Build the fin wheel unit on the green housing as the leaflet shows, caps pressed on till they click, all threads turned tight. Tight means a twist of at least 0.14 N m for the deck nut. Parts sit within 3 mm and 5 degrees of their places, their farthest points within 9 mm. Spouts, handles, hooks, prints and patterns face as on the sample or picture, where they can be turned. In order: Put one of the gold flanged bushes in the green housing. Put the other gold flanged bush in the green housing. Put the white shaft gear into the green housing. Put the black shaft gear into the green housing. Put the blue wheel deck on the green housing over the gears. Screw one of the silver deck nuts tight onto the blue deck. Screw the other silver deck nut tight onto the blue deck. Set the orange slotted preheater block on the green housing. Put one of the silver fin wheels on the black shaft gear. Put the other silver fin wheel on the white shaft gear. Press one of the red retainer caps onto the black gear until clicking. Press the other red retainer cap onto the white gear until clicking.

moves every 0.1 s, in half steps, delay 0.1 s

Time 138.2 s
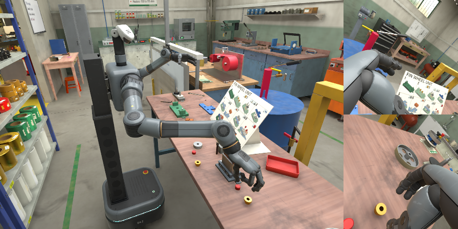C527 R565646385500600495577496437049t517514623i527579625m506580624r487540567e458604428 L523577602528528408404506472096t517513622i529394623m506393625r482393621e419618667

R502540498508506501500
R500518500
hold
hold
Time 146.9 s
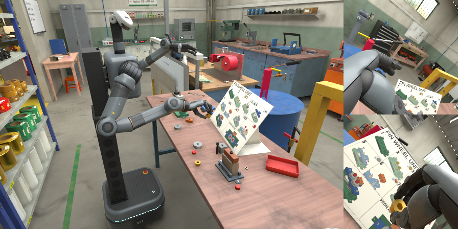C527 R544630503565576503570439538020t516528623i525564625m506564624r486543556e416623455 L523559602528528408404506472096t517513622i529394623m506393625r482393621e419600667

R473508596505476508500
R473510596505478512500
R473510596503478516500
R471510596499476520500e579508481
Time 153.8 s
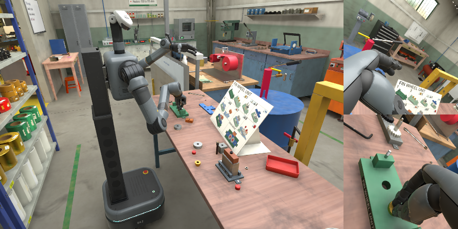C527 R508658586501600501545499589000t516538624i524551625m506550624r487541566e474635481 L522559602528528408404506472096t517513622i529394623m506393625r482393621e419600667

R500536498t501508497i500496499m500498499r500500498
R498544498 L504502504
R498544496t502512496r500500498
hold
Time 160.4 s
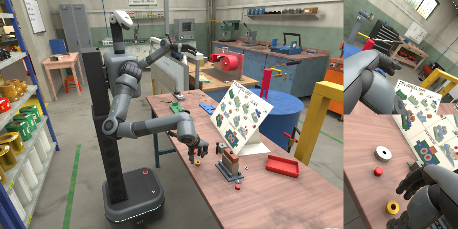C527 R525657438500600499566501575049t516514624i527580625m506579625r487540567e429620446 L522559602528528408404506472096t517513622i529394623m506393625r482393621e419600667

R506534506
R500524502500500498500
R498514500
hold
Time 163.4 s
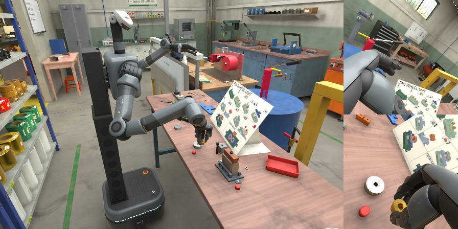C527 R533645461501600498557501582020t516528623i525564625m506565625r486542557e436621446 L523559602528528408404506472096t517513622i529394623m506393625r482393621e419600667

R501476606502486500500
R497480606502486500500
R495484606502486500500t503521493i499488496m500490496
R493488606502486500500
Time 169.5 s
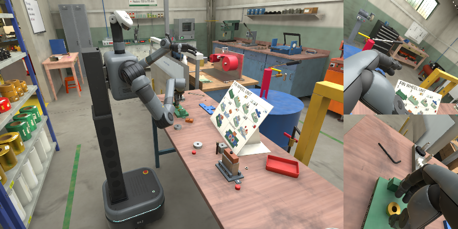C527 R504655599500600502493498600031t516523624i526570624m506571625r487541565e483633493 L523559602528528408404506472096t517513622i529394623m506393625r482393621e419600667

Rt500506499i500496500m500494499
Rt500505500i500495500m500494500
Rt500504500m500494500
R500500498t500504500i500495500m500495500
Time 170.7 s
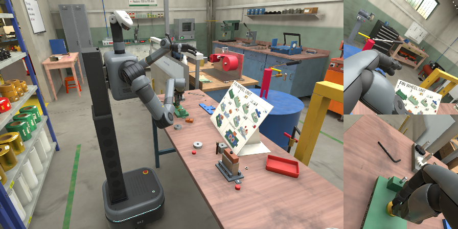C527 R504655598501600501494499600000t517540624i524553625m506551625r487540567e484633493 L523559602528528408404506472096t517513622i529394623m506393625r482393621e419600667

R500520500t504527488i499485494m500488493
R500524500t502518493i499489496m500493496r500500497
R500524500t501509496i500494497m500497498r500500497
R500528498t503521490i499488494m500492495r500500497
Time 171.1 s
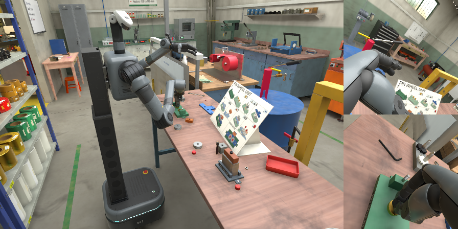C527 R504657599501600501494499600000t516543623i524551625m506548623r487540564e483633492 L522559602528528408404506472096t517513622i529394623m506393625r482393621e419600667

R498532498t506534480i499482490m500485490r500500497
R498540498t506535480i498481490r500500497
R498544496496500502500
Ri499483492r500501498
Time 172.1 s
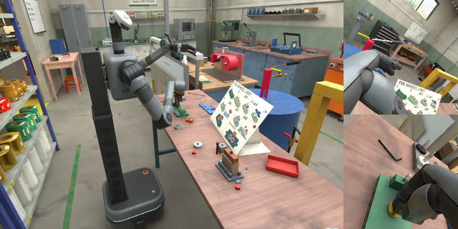C527 R504658599501600503494497600000t515544622i524549623m506547623r487542557e482634492 L522559602528528408404506472096t517513622i529394623m506393625r482393621e419600667

R498470494
R498450498t506531483i499482491m500487492
R498452500e509494513
R500470500t506530483
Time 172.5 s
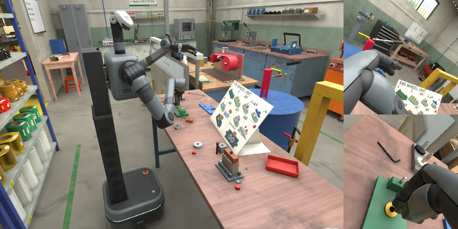C527 R504653599501600501494499600000t516545622i524551624m506547623r486543556e484633493 L523559603528528408404506472096t517513622i529394623m506393625r482393621e419600667

R500488500t506529484i499483492m500488492
Rt505526486i499485493m500489493
Rt504520490i499488495m500493496r500501498
Rt502513493i499492496m500496497
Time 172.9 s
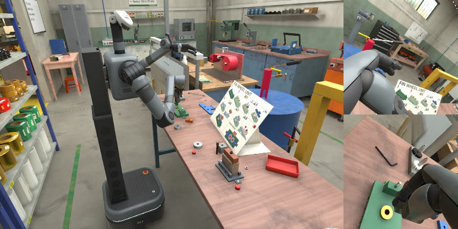C527 R504649599501600501494499600000t516545622i524551625m506548623r486543556e485632494 L523559602528528408404506472096t517513622i529394623m506393625r482393621e419600667

Rt501506496i500496498m500499499r500501498
Rt500500499i500499500m500502501r500501498
R502496502t500498500i500501501m500503502r500500501
R506480504r500499503
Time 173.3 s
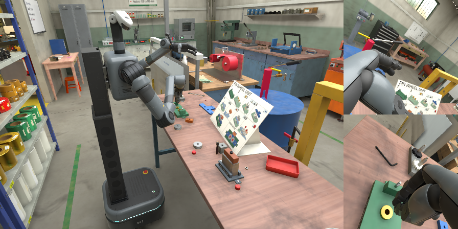C527 R504649598501600501494499600000t516543622i524552625m506549623r486543554e485632494 L522559602528528408404506472096t517513622i529394623m506393625r482393621e419600667

R514460507r500499505
R524438508502504500500i500499499r500499504
R532422504504508500500r500499503
R542414499506514500500r500499502
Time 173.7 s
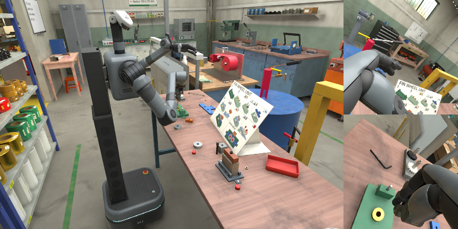C527 R507641600501600501496499600000t516541622i524553625m506551625r487542559e489630497 L522559602528528408404506472096t517513622i529394623m506393625r482393621e419600667

R551412489508520501500i500499500
R557418480512524499500t500501500r500500501
R562426470514526499500m500499500
R567432462512528499500e507494492
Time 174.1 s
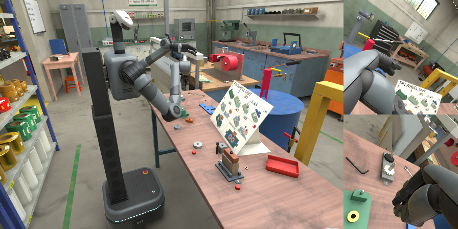C527 R518622598502600508509492599000t516541622i524553625m506551625r487541560e494626500 L523559603528528408404506472096t517513622i529394623m506393625r482393621e419600667

R569438457512530497500i500498499
R570446451514530495500m500499499
R570454445515532493500t501502499
R570460443515532493500t501502500
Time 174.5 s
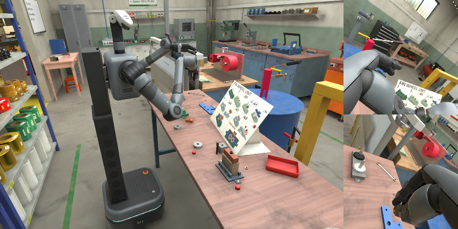C527 R533609589506598517530482594000t516541622i524552625m506551625r487541561e495625497 L523559603528528408404506472096t517513622i529394623m506393625r482393621e419600667

R570464441513532493500
R566468438513532493500
R564474436513532491500
R565476434513532491500i500498499
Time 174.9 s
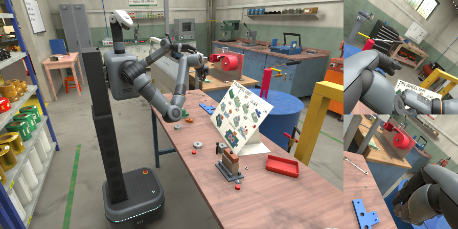C527 R548600576516596525550470581000t516541622i524553625m506551625r487541561e495625491 L523559602528528408404506472096t517513622i529394623m506393625r482393621e419600667

R563480434511532491500m500498499
R561484432511532489500
R559488432511532489500e481512487
R557488432509532487500e481514491
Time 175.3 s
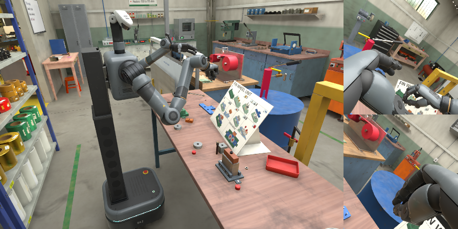C527 R562596562529591528565460564000t516542622i524553625m506551624r487541561e492626486 L523559602528528408404506472096t517513622i529394623m506393625r482393621e419600667

R555490432509532487500
R551494429507532486500
R545498429507532486500i500497499
R539500426507532486500t500502499
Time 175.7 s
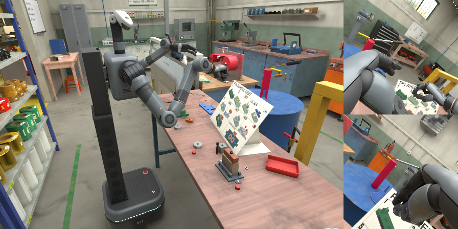C527 R574593546544586526574449544000t517542622i524553625m506551624r487541561e488629484 L523559602528528408404506472096t517513622i529394623m506393625r482393621e419600667

R533500428505532484500
R523504429505532484500i500497500
R510506437503528486500
R495506452503522490500
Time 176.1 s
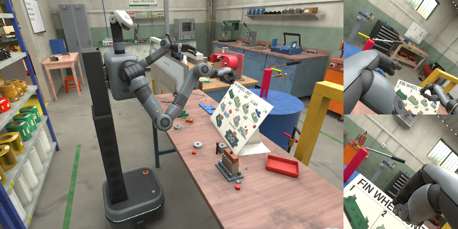C527 R582593530558580517576440523000t516541622i524553625m506550624r487541561e481632482 L523559602528528408404506472096t517513622i529394623m506393625r482393621e419600667

R490506471500514494500
R493504487t501503500
hold
R500500500500500500500i500497498
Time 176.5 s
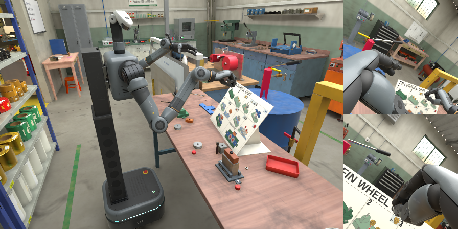C527 R581594523563576511575436514000t516541622i524552625m506550624r487541561e476635482 L522559602528528408404506472096t517513622i529394623m506393625r482393621e419600667

hold
Ri500498499
L498500496494500502500
L499500492480500507500
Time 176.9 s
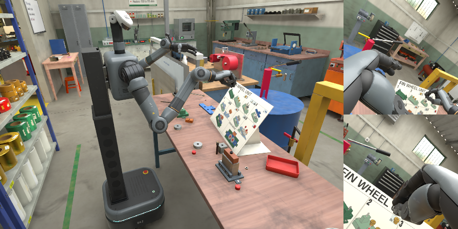C527 R581594523563576511575436514000t516542623i524552625m506550624r487541561e476635482 L523559602528528408404506472096t517513622i529394623m506393625r482393621e419600667

L497502490461500511500e489522491
L497502488445498518500e481530489
L497500492426498525500e475538482
L496500500410498530500e470546476
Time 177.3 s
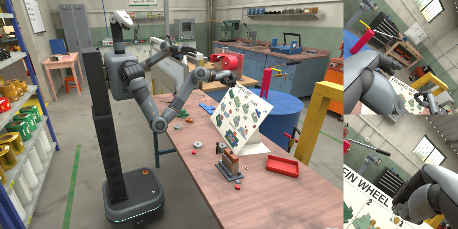C527 R581594523563576511575436514000t517542623i524553625m506550624r487541561e476635482 L522559600527505404404490472096t517513622i529394623m506393625r482393621e417605665

L497506514395496537500
L500512530383496542500e456556463
L501526548373496545500e449554458
L502546564364494549500
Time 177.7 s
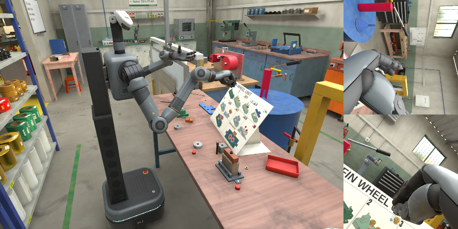C527 R581594523563576511575436514000t517542623i524553625m506550624r487541561e476635482 L522557604536445425413451494096t517513622i529394623m506393625r482393621e409615659

L501568574358494549500
L495592580357490546500
L489612577359488545500e436538442
L479628567363484541500e438530444
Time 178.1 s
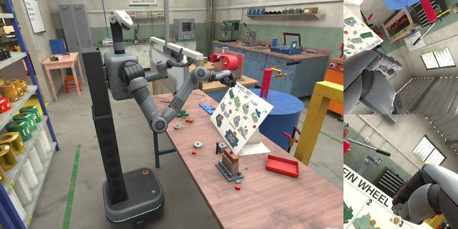C527 R581594523563576511575436514000t517542623i524553625m506550624r487541561e476635482 L523571622564424504432446550096t517513622i529394623m506393625r482393621e396626648

L470634554371480535500e442524444
L461630537384478530500e446516446
L458620521398478527500e453510453
L459606509416478522500e461508459
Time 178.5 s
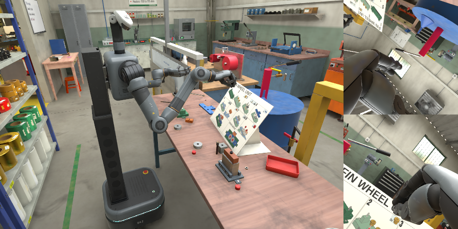C527 R581594523563576511575436514000t517542623i524553625m506550624r487541561e476635482 L517601637573480565433492573096t517513622i529394623m506393625r482393621e383631635

L464582502435480518500e470504468
L474558498453486513500e480502477
L484534497474492506500e489500487
L494514500490496503500e494500496
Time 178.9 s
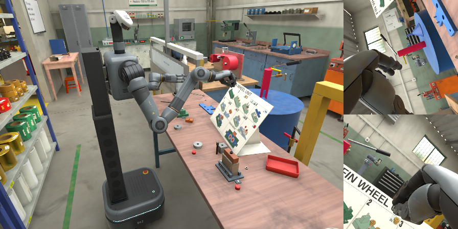C527 R581594523563576511575436514000t517542623i524553625m506550624r487541561e476635482 L509621638563526573423518561096t517513622i529394623m506393625r482393621e376632628

hold
L500498500500500500500
hold
hold
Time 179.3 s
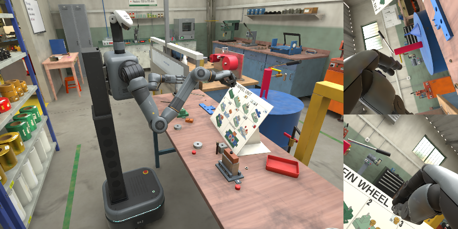C527 R581594523563576511575436514000t517542623i524553625m506550624r487541561e476635482 L508623638562531573421520558096t517513622i529394623m506393625r482393621e375632627

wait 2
Lr501507501
Lr503532498
Lr505561475
Lr504556450
Lr502531454
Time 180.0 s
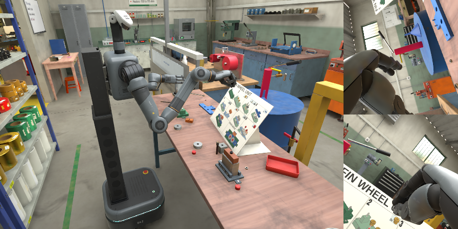C527 R581594523563576511575436514000t517542623i524553625m506550624r487541561e476635482 L508623638562531573421520558096t517513622i529394623m506393625r485430617e375632627

hold
Lr500501492
Lr500499495
L500498502498498502500t500495501i500504501m500505500
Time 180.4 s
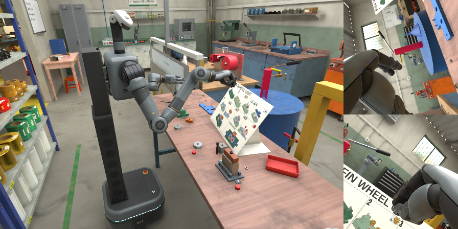C527 R581594523563576511575436514000t517542623i524553625m506550624r487541561e476635482 L508623638562531573421520558096t517513622i529394623m506393625r487461571e375632627

L500496506489492509500t500490502i499510501m500511500
L499494510483486515500t500486502i499511501m500512500
L499494512479484519500t500493502i500501500m500501500r500500499
L499496512477482520500t500487502i500505501m500504500r500500498
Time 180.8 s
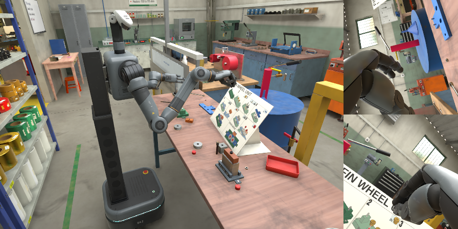C527 R581594523564576511575436514000t517542623i524553625m506550624r487541561e476635482 L508623639555539574417519552085t517505623i528404625m506403625r487460567e378632630

L499496512477482518500t500504500i500504500m500504500r500500499
L499498514475482516500t500501498i500503500
L499498516473480516500t500505498i500501499r500500501
L499498516473480516500m500501500
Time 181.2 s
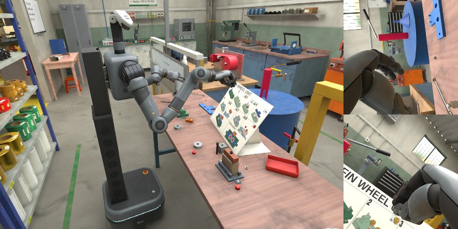C527 R581594523563576511575436514000t517542623i524553625m506550624r487541561e476635482 L507623642539559571409516538076t517500625i528408625m506407625r487460566e388634632

L499502516473480514500t500498499
L499504518473480512500t500488501i500506501m500507500r500500499
L499504518473480510500t500500499i500501500m500501500r500499500
L497504518471480510500t500501500i500499500m500499500r500500501
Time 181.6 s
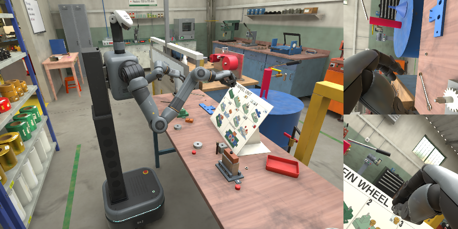C527 R581594523563576511575436514000t517542623i524553625m506550624r487541561e476635482 L506624645522576561403512521071t517497624i528409625m506409625r487460567e399636631

L497506518471480508500r500500501
L499508518472480506500t500501500
L499510518472480506500
L497512518472480506500
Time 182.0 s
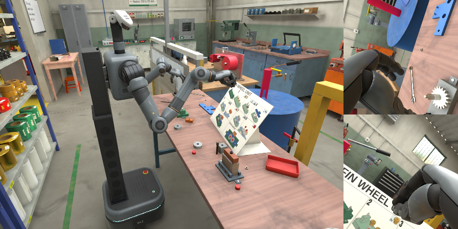C527 R581594523563576511575436514000t517542623i524553625m506550624r487541561e476635482 L505626649509589545400508504073t517498624i528409625m506409625r487460567e407638628

L497516518472480504500
L497520518472478502500
L497524518472478500500
L497530516472480500500
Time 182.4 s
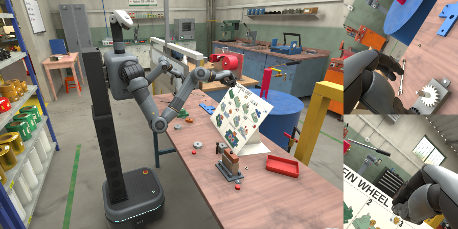C527 R581594523563576511575436514000t517542623i524553625m506550624r487541561e476635482 L504630652501597525401504487073t517498624i528409625m506409625r487460567e412639625

L497538516472480498500
L497540512476482498500e491506485
L497536508484486497500e480502503
L498528504490492497500e477500512
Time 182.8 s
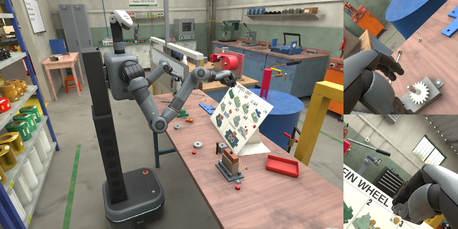C527 R581594523563576511575436514000t517542623i524553625m506550624r487541561e476635482 L504638654499600505404501472073t517498624i528409625m506409625r487460567e412640621

L500514502496496500500e487500509
hold
L500498500500500500500
hold
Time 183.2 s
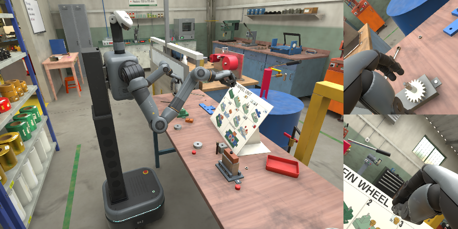C527 R581594523564576511575436514000t517542623i524553625m506550624r487541561e476635482 L504642655500600501405500468073t517498624i528409625m506409625r487460567e409640623

L500500500
L506506502
L518516505
L528526508
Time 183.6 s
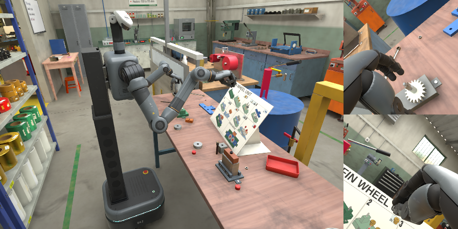C527 R581594523564576511575436514000t517542623i524553625m506550624r487541561e476635482 L504642655500600500405500468073t517498624i528409625m506409625r487460567e410640623

L531534510500500498500
L528540508
L514542503
L504540500
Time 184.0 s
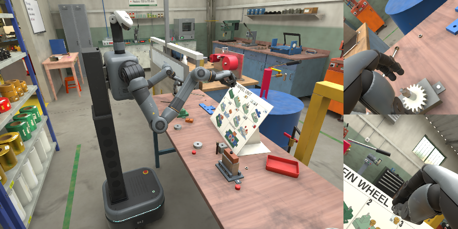C527 R581594523563576511575436514000t517542623i524553625m506550624r487541561e476635482 L510649657500600500405500468073t517498624i528409625m506409625r487460567e412640623

L498540500
L498536500
L500528500
L500520500
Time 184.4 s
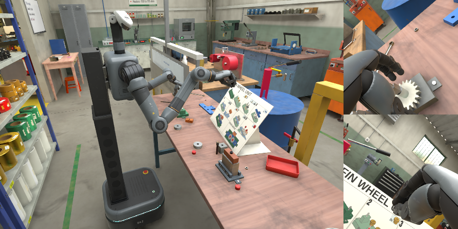C527 R581594523563576511575436514000t517542623i524553625m506550624r487541561e476635482 L511658657501600500405501468073t517498624i528409625m506409625r487460567e409640621

hold
hold
hold
hold
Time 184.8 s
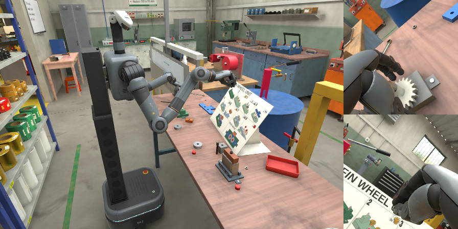C527 R581594523563576511575436514000t517542623i524553625m506550624r487541561e476635482 L511660657501600500405501468073t517498624i528409625m506409625r487460567e408641620

Lt500498500i500502500m500502500
Lt500493500i499508500m500508500
Lt500489500i499512500m500512500
Lt500489500i499511500m500512500
Lt500490500i500505500m500505500
Lt500502500i500505500m500500499
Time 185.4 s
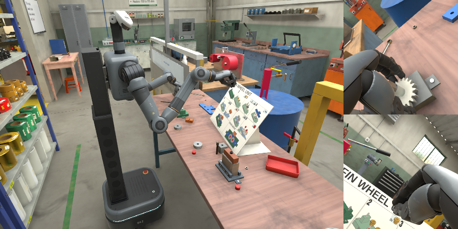C527 R581594523563576511575436514000t517542623i524553625m506550624r487541561e476635482 L511660657501600500405501468053t517489624i527420625m506419625r487460567e408641620

Lt501489499i500506499m500506498r500500498
Lt502474495i499513498m500514496r500500497
Lt503459489i499518496m500520495r500500497
Lt503461489i499518496r500500497
Lt504461488i498522495m500521494r500500497
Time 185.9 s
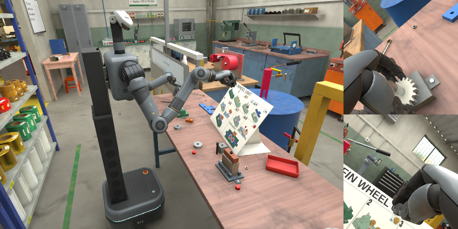C527 R581594523563576511575436514000t517542623i524553625m506550624r487541561e476635482 L511660657501600500405501468047t516485623i526422625m506422624r487460564e408641620

Lt504465490i498520496m500520495r500500497
Lt504469493i499518497m500517496r500500497
Lt504474495i499515498m500515497r500500497
Lt503480496i499512498m500512497
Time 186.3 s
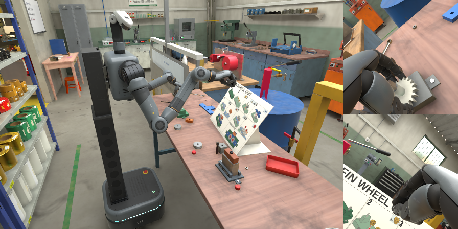C527 R581594523563576511575436514000t517542623i524553625m506550624r487541561e476635482 L511660657501600500405501468046t516485623i526423625m506422624r487460561e408641620

Lt502485498i499509499m500509498r500499497
L498500500t501489499i499507499m500507499
Lt502487499i499508499m500508499
Lt502481497i499510498m500510498r500498499
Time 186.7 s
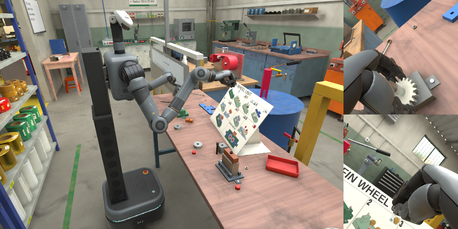C527 R581594523563576511575436514000t517542623i524553625m506550624r487541561e476635482 L511660657501600500405501468048t517487624i526423625m506422625r487459557e408641620

Lt503474495i499513498m500514497
Lt502472494i499514497m500515496
L498492500t502471494i499515497
R500500502 L498478502t502473494
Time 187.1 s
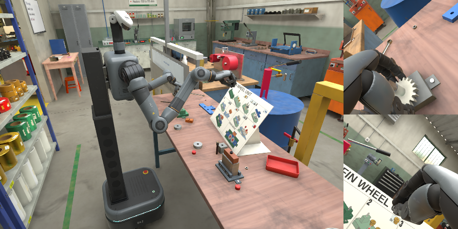C527 R581594523563576511575436514000t517542623i524553625m506550624r487541561e476635482 L511660657501600500405501468047t517486623i526423625m506422625r486457556e408641620

L498464502t503474495i499514498
L500456500t503476496i499513498m500513497
R498500498 L501444492t503477496
L499424484t502478496i499512498m500511497
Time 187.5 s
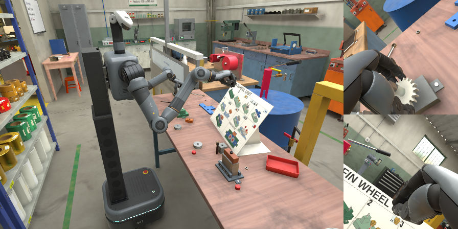C527 R581594523563576511575436514000t517542623i524553625m506550624r487541561e476635482 L510652657501600500405501468047t517486624i526423625m506423625r486457556e410640622

L496412470t502480496i499511498
L495410450t502480497
L493420429
L490436415t502477496i499512498m500512497e520496497
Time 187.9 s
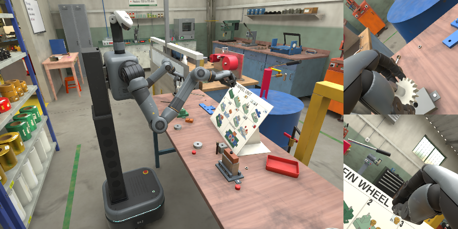C527 R581594523563576511575436514000t517542623i524553625m506550624r487541561e476635482 L510634649501600500405501468047t517487623i526423625m506423625r486457556e416639623

L489456403t502475496e508496505
L487476395t502474495i499513498e502502494
L487494393
L489512393
